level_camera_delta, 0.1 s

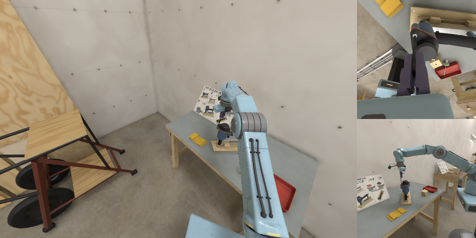R 296 490 639, 0 100 -1, 95 0 32, 4. Camera 1583, 0 63 78, 100 0 0

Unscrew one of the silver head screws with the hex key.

R499500499501543499496
